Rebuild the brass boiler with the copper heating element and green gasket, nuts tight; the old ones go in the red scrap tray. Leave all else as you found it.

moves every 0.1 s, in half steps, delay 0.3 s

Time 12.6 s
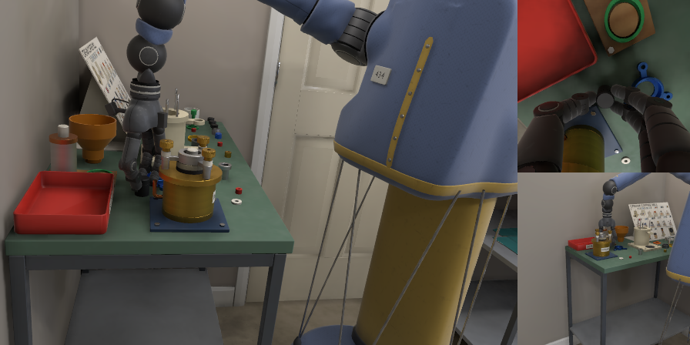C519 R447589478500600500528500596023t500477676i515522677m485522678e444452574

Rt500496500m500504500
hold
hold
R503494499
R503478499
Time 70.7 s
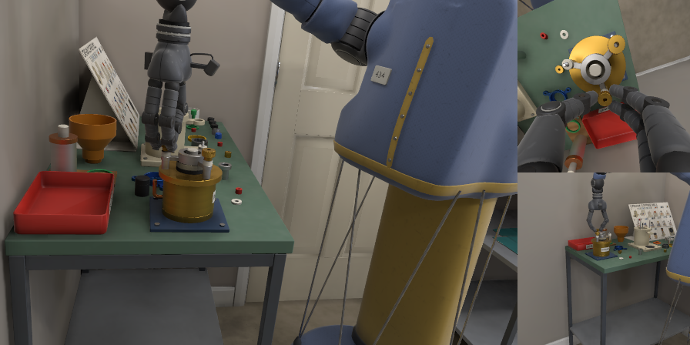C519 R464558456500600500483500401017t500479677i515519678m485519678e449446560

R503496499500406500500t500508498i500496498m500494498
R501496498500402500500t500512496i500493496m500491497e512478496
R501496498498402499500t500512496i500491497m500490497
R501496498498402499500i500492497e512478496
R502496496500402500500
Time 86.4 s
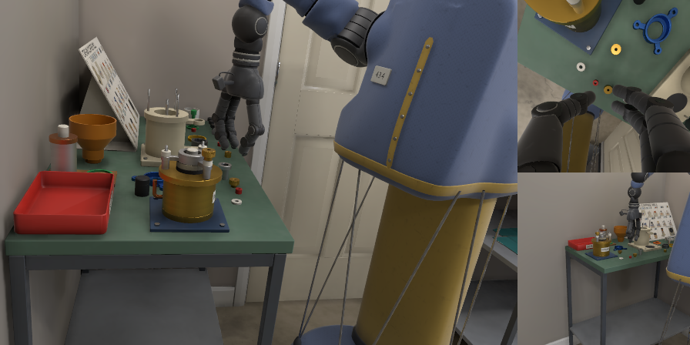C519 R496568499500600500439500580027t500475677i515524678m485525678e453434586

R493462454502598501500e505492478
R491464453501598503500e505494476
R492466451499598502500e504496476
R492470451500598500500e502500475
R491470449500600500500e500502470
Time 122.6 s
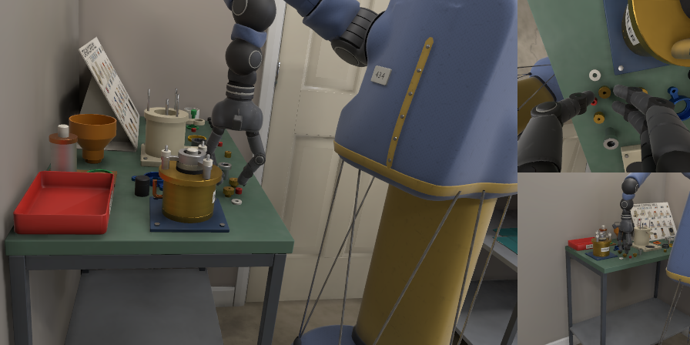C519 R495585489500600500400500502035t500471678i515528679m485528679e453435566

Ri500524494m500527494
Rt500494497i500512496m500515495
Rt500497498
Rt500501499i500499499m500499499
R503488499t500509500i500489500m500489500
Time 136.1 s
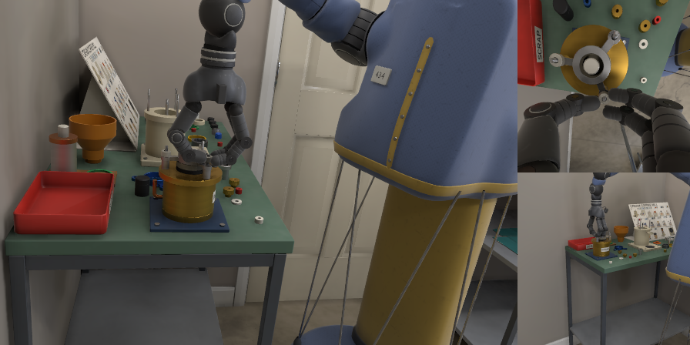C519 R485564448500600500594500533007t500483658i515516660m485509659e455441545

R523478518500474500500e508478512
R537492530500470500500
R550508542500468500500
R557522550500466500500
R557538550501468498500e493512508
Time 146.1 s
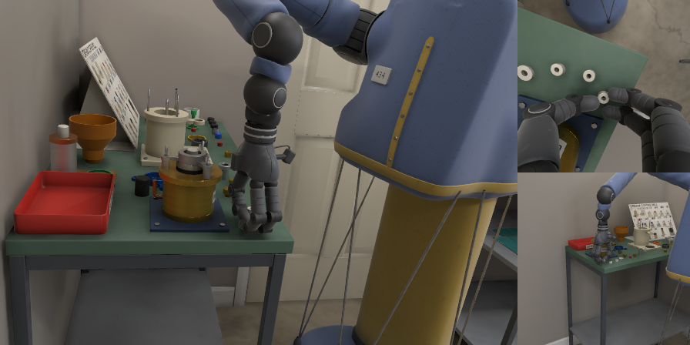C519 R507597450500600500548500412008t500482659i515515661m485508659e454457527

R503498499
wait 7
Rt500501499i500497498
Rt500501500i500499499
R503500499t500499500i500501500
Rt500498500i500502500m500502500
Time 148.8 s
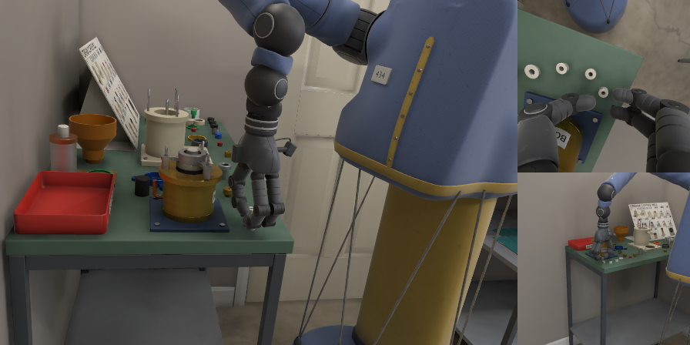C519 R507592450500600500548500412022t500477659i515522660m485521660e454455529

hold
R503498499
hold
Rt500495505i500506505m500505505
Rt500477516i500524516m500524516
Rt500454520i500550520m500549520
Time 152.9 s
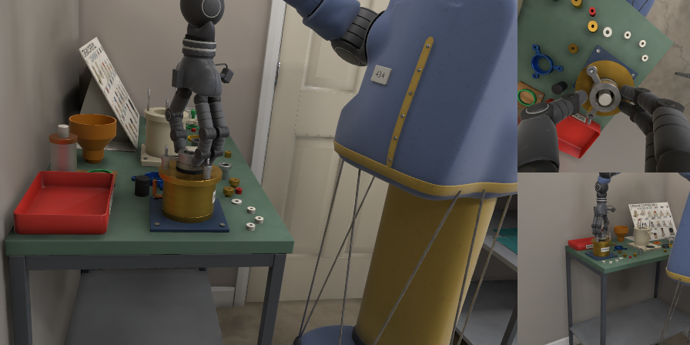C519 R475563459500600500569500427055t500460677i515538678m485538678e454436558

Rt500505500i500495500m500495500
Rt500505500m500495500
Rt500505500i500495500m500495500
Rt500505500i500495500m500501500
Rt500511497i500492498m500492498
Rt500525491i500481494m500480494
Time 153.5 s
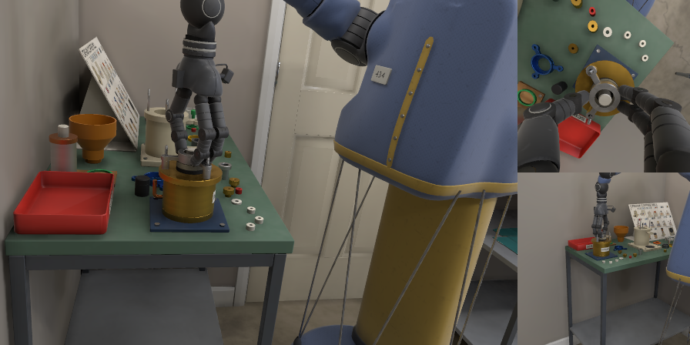C519 R475563459500600500569500427046t500465677i515534678m485534678e454436558

Rt500537483i500471489m500469489
Rt500537483i500471489m500469489
R503486499t500537484i500470490m500468489
R503472499
R504464500
R504462500
R503462499
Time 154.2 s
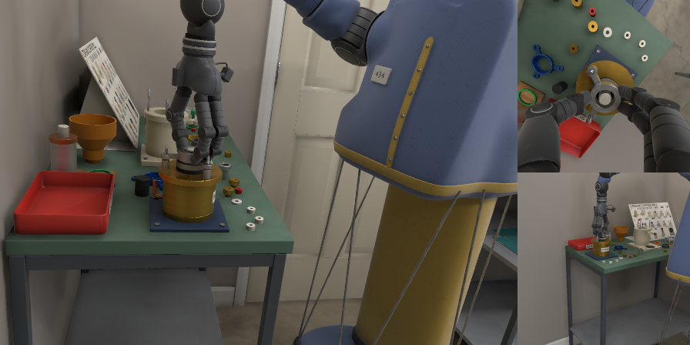C519 R475562459500600500569500427041t500469676i515531677m485533678e454436558

R502460501500498500500e511480511
R504466521500492500500e508480529
R505474550500488500500e500484552
R504490584500486500500e493494581
R505508610500484500500e486508602
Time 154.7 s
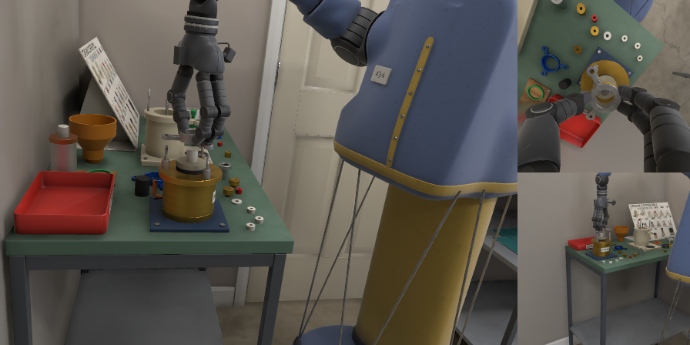C519 R475552460500600500570500428041t500469676i515531677m485533678e457431560

R506530622500484500500e483522605
R506550617500486500500e479536597
R506574602503488499500e475550576
R506594585503488499500e470560557
R505606561502488501500e467568528
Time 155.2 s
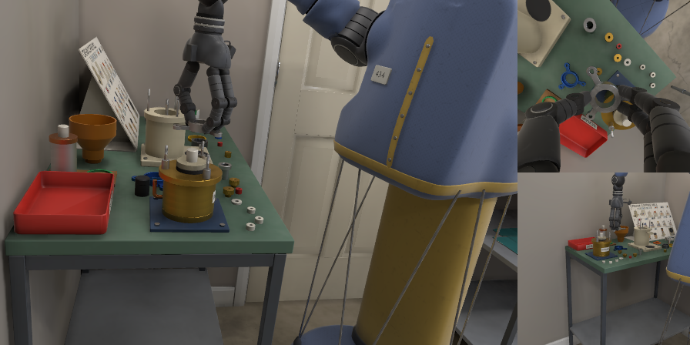C519 R476555486500600499579500438041t500469676i515531677m485533678e455430583

R506612537502490501500e464572504
R506596518500492500500e471564490
R504568506500496500500e479548489
R504544502e486534492
R504528502
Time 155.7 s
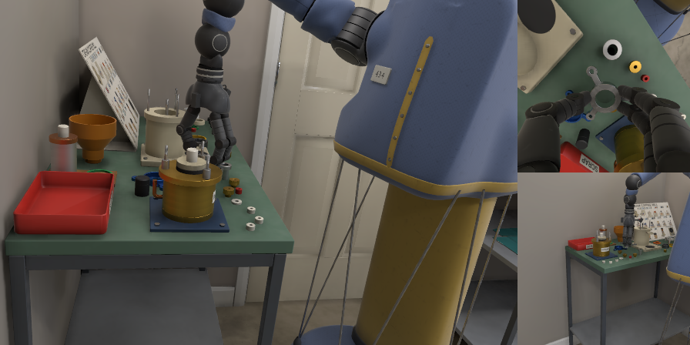C519 R477583503500600500585500447041t500469676i515531677m485533678e447446594

R502514501
hold
R503496499
hold
hold
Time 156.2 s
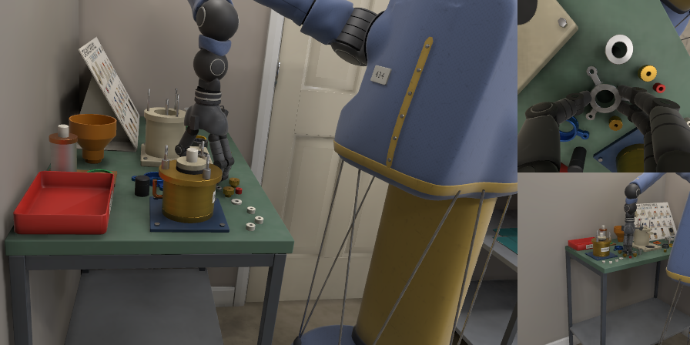C519 R477593504500600500585500448041t500469676i515531677m485533678e443454592

R503498499
R503500499
hold
hold
R503496499
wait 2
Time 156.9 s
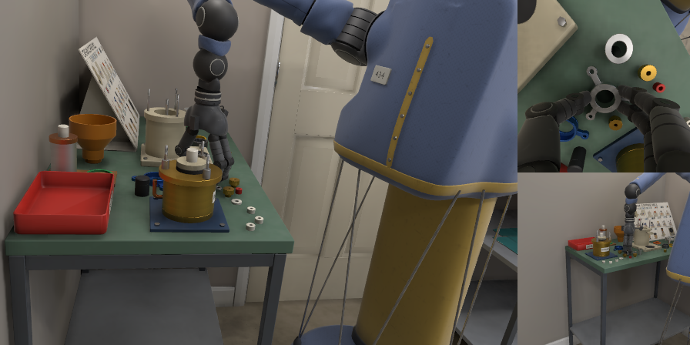C519 R477593504500600500585500448041t500469676i515531677m485533678e443454592

hold
R503498499t500526490i500478493m500477493
Rt500508498i500493499m500493499
Rt500499500i500501500m500501500
Rt500498500i500502500m500502500
R502500501t500498500i500503500m500503500
Rt500498500i500503500m500503500
Rt500498500i500503500m500503500
Rm500503500
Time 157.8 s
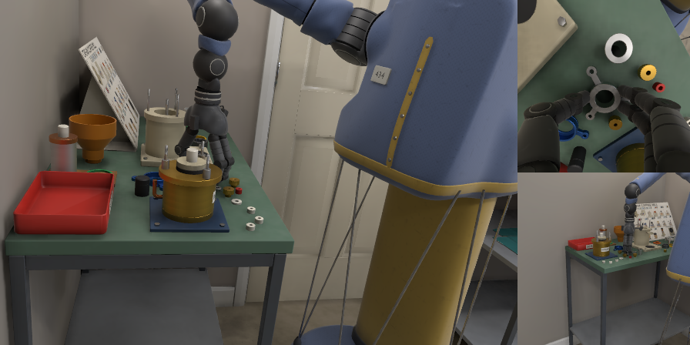C519 R477593504500600500585500448046t500466676i515533678m485535678e443454591

R504494500m500503500
R504480500
R503460499m500501500
R503440499500502500500t500499500m500499500
R502426494500508500500t500498500e521456522
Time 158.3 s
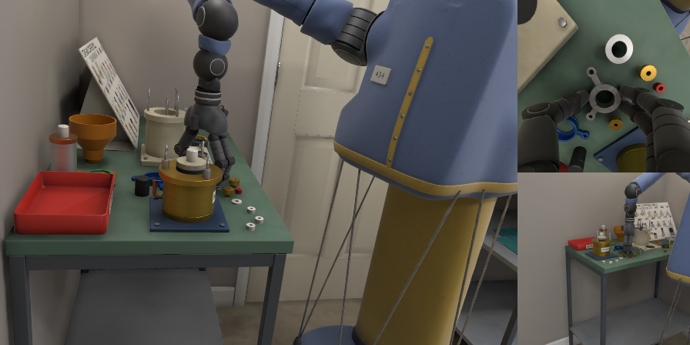C519 R477592504500600500585500448051t500464676i515536678m485538678e443454592

R502406486502520501500i500501500e525444517
R501388470502530501500e529438508
R501390451502538501500e527442487
R501400429500542500500e526448463
R499418407500546500500e520460437
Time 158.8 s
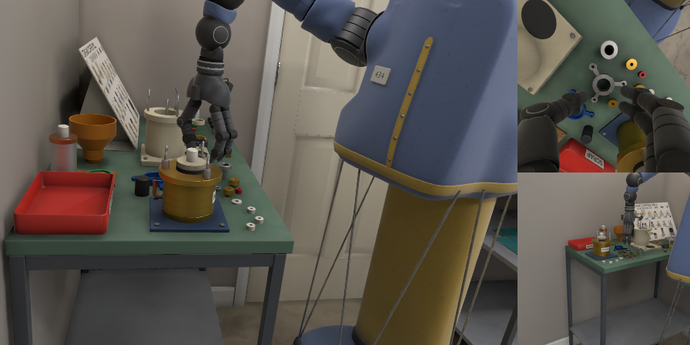C519 R477573502500600500580500440053t500462676i515537678m485538678e448443596

R499438392500548500500e513474415
R499460381500550500500e507490399
R500480383500552500500e503502398
R502498401500552500500e500514411
R503514425500550500500e496524431
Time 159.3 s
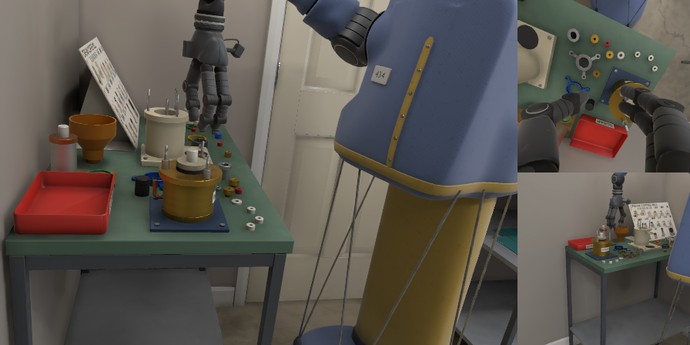C519 R476551479500600500548500413053t500462676i515537678m485538678e455430583

R501528460499538502500
R501538483497524501500
R503538497497510501500
R502536501
R504528500
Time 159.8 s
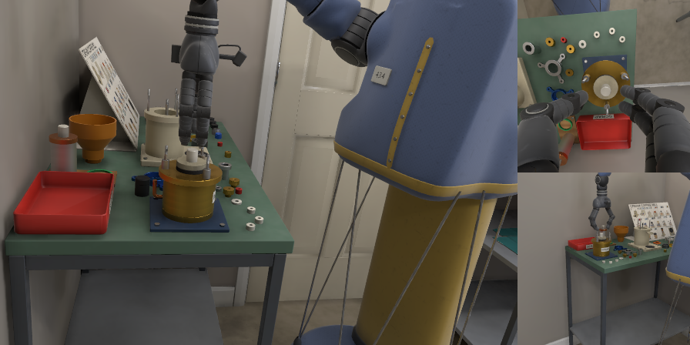C519 R475554459500600501508501400053t500462676i515537678m485538678e455433561

R504522500
R504510500
hold
hold
Rt500504500i500496500m500496500
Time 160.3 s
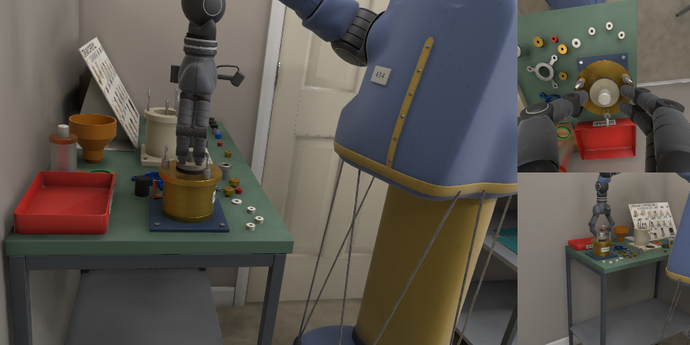C519 R476563459500600500506500400053t500462676i515537678m485538678e452439558

hold
Ri500496500m500496500
Rt500504500i500496500m500496500
Rt500504501i500496501m500496501
Ri500496501m500496501
Rt500504500i500495500m500496500
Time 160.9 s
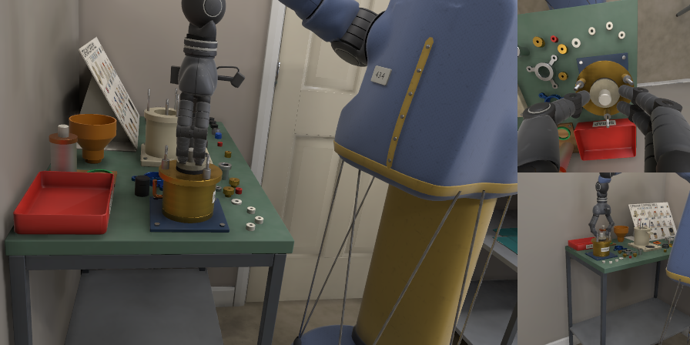C519 R476563459500600500506500400046t500465676i515534678m485534678e452439559

Rt500505500i500494500m500494500
Rt500505500i500494500m500494500
Rt500505500i500494500m500495500
Rt500505500i500494500m500494500
Rt500505500i500494500m500494500
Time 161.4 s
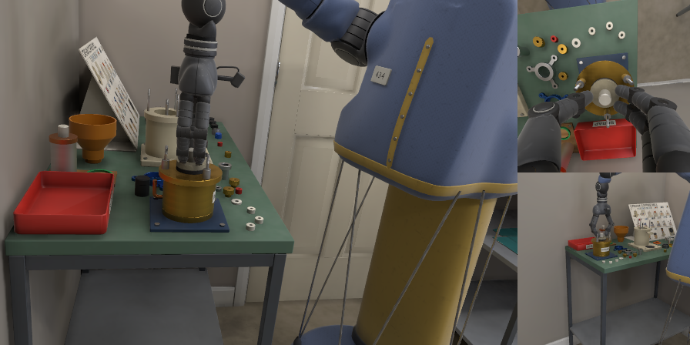C519 R476563459500600500506500400034t500471676i515527678m485528678e452439559

Rt500505500i500494500m500495500
R503498499t500505500i500494500m500494500
Rt500505500i500494500m500494500
Rt500499500i500494500m500494500
Rt500499500i500499500m500498500
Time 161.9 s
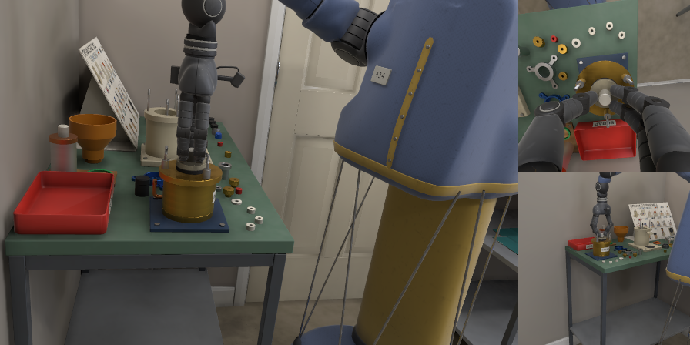C519 R476563459500600500506500400018t500479677i515519678m485519678e452439559

Rt500509497i500494497m500495498
Rt500517493i500489495m500490495
Rt500522491i500485494m500486494
R503492499t500520491i500485494
R503474499e507484505
R503454499m500486494
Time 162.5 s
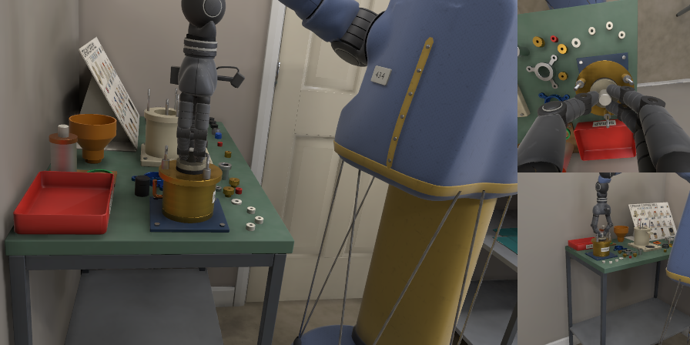C519 R475563459500600500506500400009t500482676i515514678m485514678e452439559

R504442500
R503440499
R503440499
R503438499e517468511
R503434499e520466510
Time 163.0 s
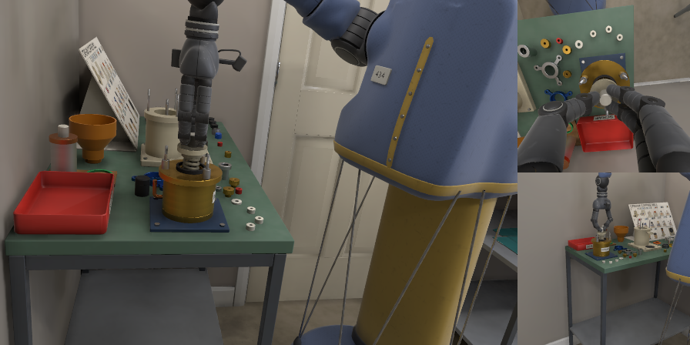C519 R476554459500600500506500400008t500483676i515514678m485514678e454435560

R499430497500498500500e520468510
R487430490500496500500e528458505
R470438483500494500500e543444496
R452458474500494500500e533460483
R436478465500494500500e513490473
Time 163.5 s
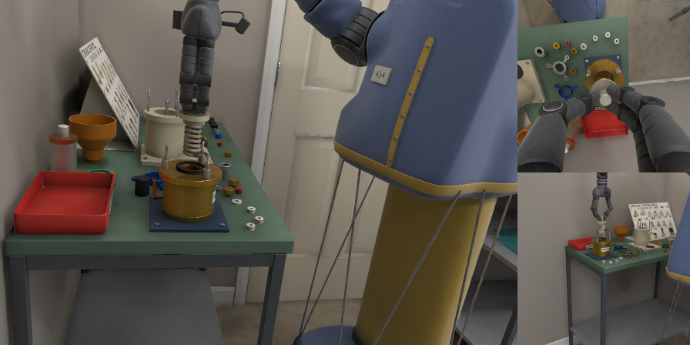C519 R475537459500600500507500400008t500483676i515514678m485514678e459426564

R421504461500494500500e498512462
R415524459499492502500
R418536458499492502500
R425546461499494502500
R431554463498494504500
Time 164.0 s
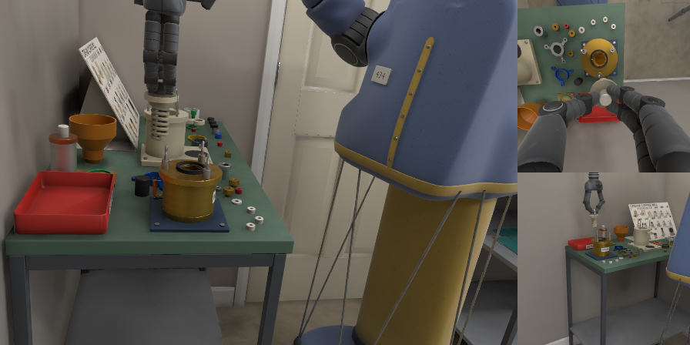C519 R458531451501600500513500401008t500483676i515514678m485514678e465418559

R434562466498494504500
R439568469499494502500
R446576474499494502500
R460582477499494502500
R474580485498494504500
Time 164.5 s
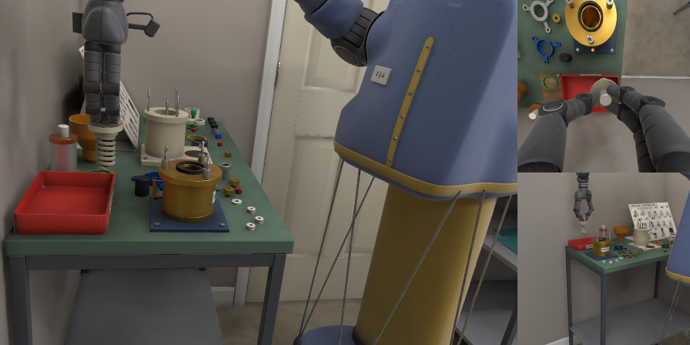C519 R437546441501600500519500402008t500483676i515514678m485514678e461429546

R488564493
R499542497
R504528500e493520491
R504518500
R504508500500500500500
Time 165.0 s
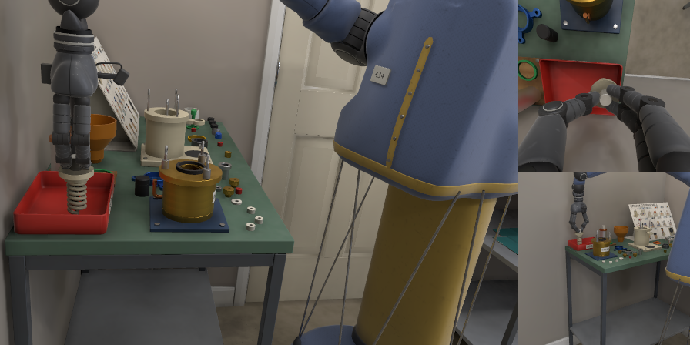C519 R428566436500600500523500403008t500483676i515514678m485514678e456443538

hold
hold
hold
R503498499
hold
hold
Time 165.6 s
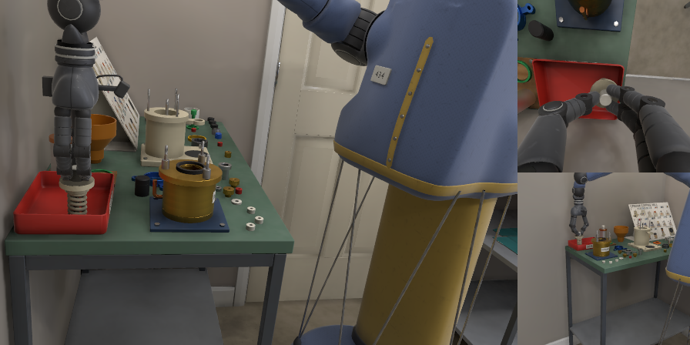C519 R428570436500600500523500403008t500483676i515514678m485514678e455445537

R502500501t500513494i500488495m500489495
Rt500505499i500496499m500496499
Rt500499500i500501500m500501500
Rt500498500i500502500m500502500
Rt500497500i500503500m500503500
Rt500497500i500504500m500504500
Rt500493500i500509500m500509500
R504496500t500493500i500507500m500507500
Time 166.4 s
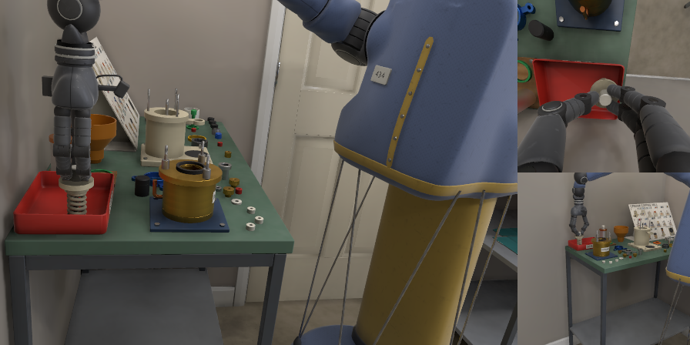C519 R428570437500600500523500403012t500481677i515515678m485516678e455446537

Rt500494500m500504500
Rt500499500
R503494499t500502500
R503482499t500503500
R503466499
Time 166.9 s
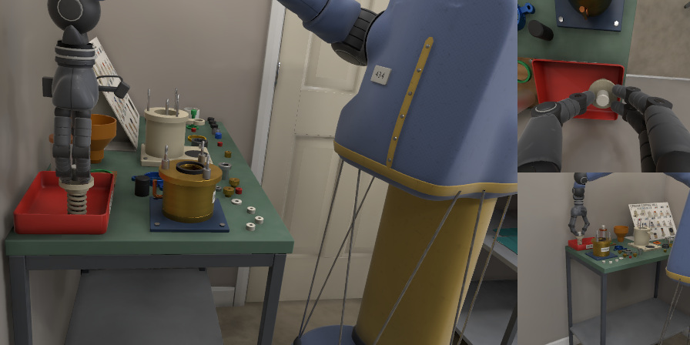C519 R428570437500600500523500403029t500472677i515523678m485524678e455446537

R503458499
R504460500
R504474500
hold
hold
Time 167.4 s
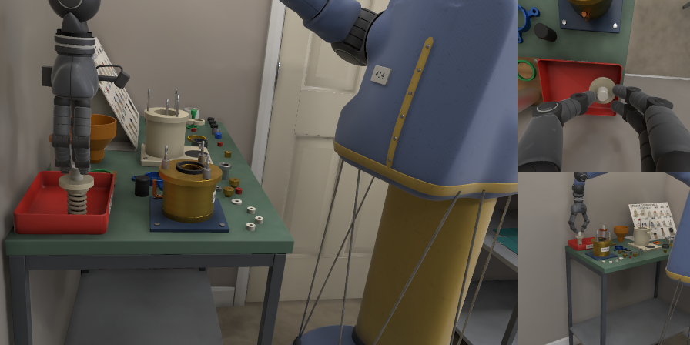C519 R428565436500600500523500403027t500475677i515524678m485524678e456443538

hold
hold
Rt500497501i500503501m500503501
Rt500481506i500519505m500519505
Rt500460506i500541505m500543505
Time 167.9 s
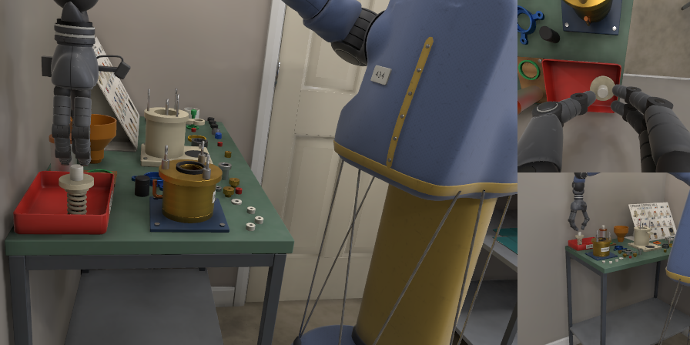C519 R428562436500600500523500403026t500475677i515524678m485524678e456442539

Rt500444500i500557499m500552500
Rt500451494m500547495
Rt500472494i500529494m500529494
Rt500488496
hold
Rt500499499
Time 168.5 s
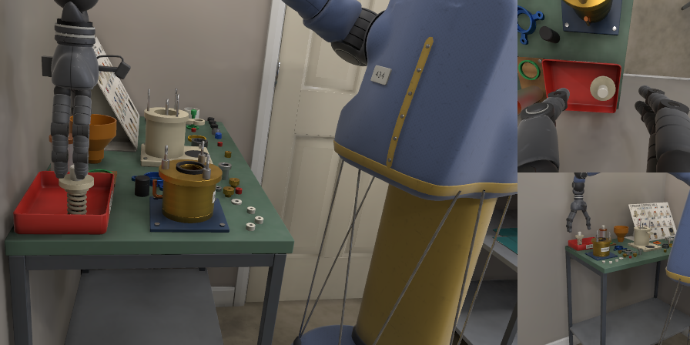C519 R429562436500600500523500403135t500419681i515578682m485576682e456442539

R513494505500502500500t500508500i500492500m500492500
R533488516500506500500t500512500i500488500m500488500
R547484522500508500500t500511500m500489500e499488523
R557484525500508500500t500509499i500491499m500490499e500484526
R558484526t500507499i500490499m500489499
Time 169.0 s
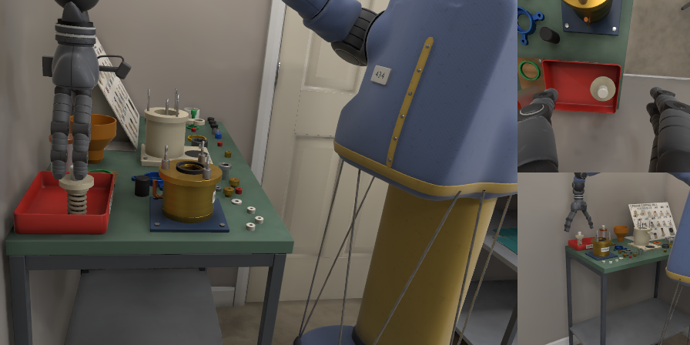C519 R429562437500600500523500403152t500411677i515588679m485588678e456441539

R558484526500504500500t500506500i500489500m500489500
R558486526501506498500t500506500i500489500m500488500
R558486526t500507500i500488500m500487500
R560486527503504499500t500508500i500489500m500488500e500488522
R560486527502504501500t500508500i500488500m500488500e503486519
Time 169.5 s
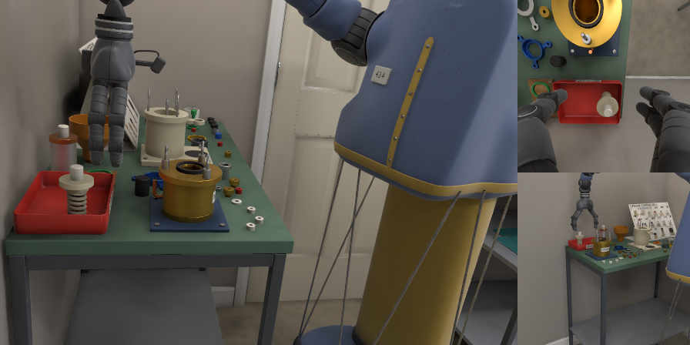C519 R443558444499600499517499401121t500426677i515570678m485569678e456437548

R559486524500504500500t500508500i500488500m500488498e501492520
R558490526501504498500t500509500i500488496m500488493e498498521
R558490528501506498500t500509500i500488491m500488488e497498518
R558492526501506498500t500510500i500493492m500494493e498498516
R557498525501506498500t500510499i500495492m500496493e497500514
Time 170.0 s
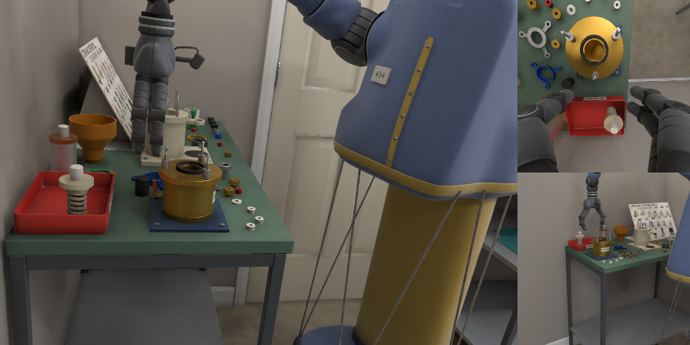C519 R459555451499600500513500401091t500437677i515552678m485550678e456433555

R549506522501506498500t500512492i500497494m500499497
R535518514500506500500t500512487
R517538505t500507498i500497498m500498499
R506550500t500498501i500500499m500500499
R502554501t500501496
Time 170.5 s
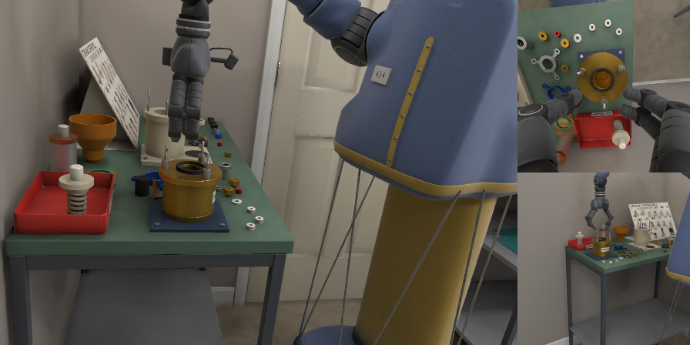C519 R473555458500600500507500400062t500453675i515538667m485537665e456432560

R502544501t500505497i500497499m500497499e487528488
R504530500500500500500t500501497i500501500m500501500e493518491
R504518500t500500497
R504516500m500502501
R502510501
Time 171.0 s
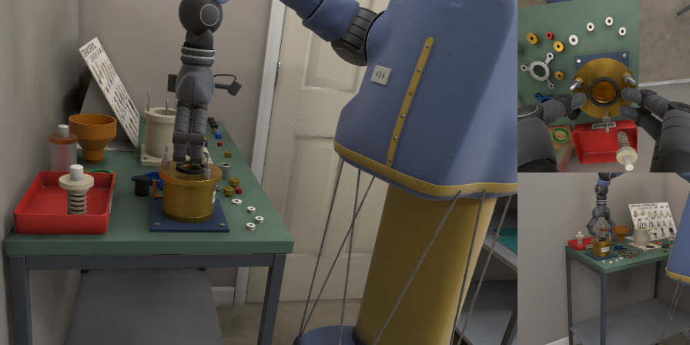C519 R474567459500600500506500400053t500461666i515537664m485537664e452439557

hold
hold
hold
R503500499
R503502499
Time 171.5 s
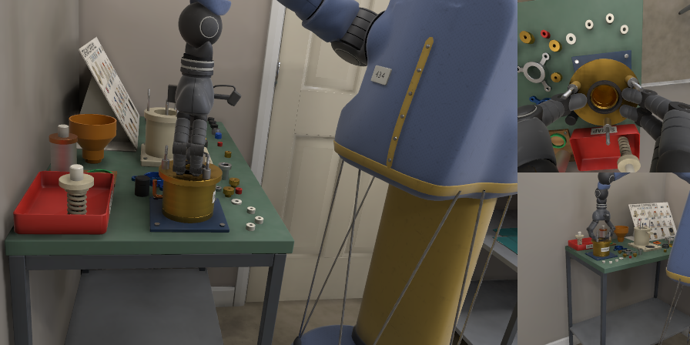C519 R475571459500600500506500400054t500462663i515538664m485538665e451442556

hold
Rt500499501
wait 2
R503504499t500504496i500495496m500495496
Rt500505496
R503506499t500504497i500499499
R503504499t500499502m500501500
R503506499t500501502i500498500m500500501
R503508499t500503502
Ri500496498m500498498
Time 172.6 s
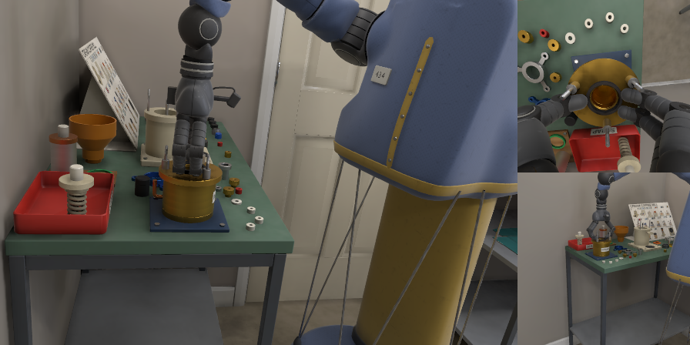C519 R475572459500600500506500400049t500463660i515536662m485534661e451442555

Rt500504499
Rm500498498
hold
hold
R504502500
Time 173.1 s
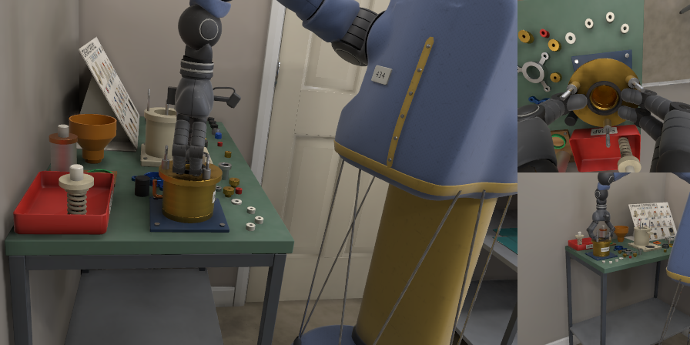C519 R475572459500600500506500400050t500463660i515535661m485534661e451442555

R504500500
R503498499
R503496499
R504496500
R504494500
hold
R503492499
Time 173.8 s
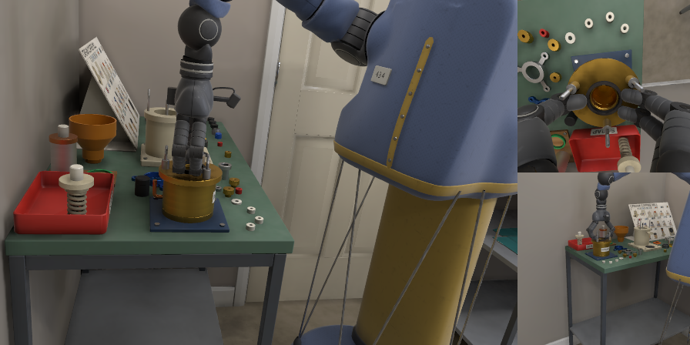C519 R475572459500600500506500400050t500462660i515535660m485534660e451442555

R503488499
R503482499
R503476499
R503470499e507484505
R503454499e511474509
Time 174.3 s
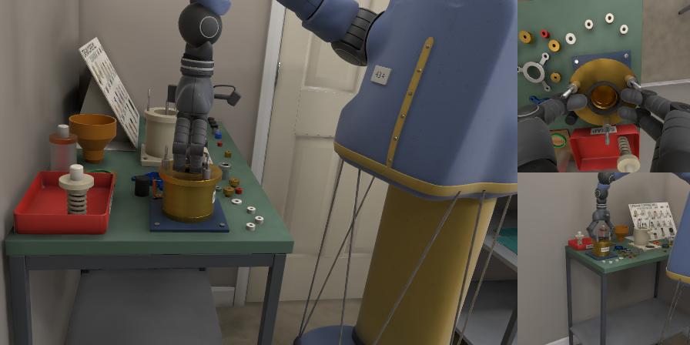C519 R475571459500600500506500400050t500463661i515535661m485534660e451442556

R503440499e514470514
R498444499500506500500e511476515
R487458499500512500500
R458474496502516501500
R429482493502518501500t500504499m500500501
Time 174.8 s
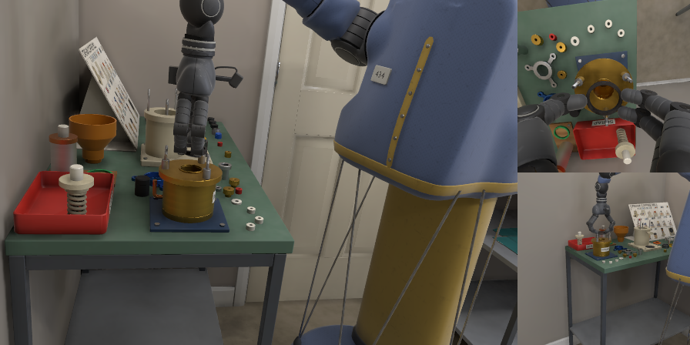C519 R475561459500600500506500400050t500463661i515535661m485534660e454436558

R411492491500520500500e493512508
R405500494500518500500e491514505
R405508495500516500500e488520497
R404516493499516502500e486526492
R405526494499516502500e486532488
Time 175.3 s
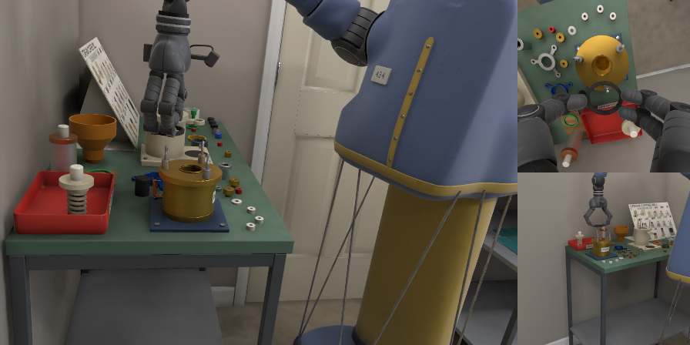C519 R460554458500600500491500400050t500463661i515535661m485534661e454434561

R408534492501516503500
R416544494501516503500
R423558492498516504500
R440572495498516504500e478556480
R458586498499516502500e479560478
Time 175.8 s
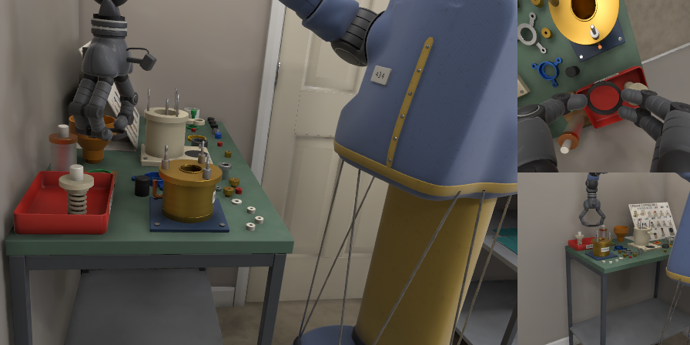C519 R434560456501600501476501403050t500463661i515536661m485534661e451441559

R479592498499512502500e479564483
R496594498e480564485
R504576500498502504500
R504552500
R504534500
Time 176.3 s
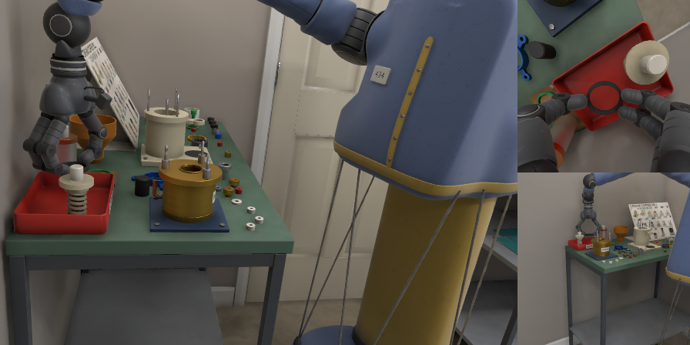C519 R418581455501600500462501407050t500463661i515536661m485534661e446455554

R504524500
R503512499
R503502499
hold
Rt500504498m500498499
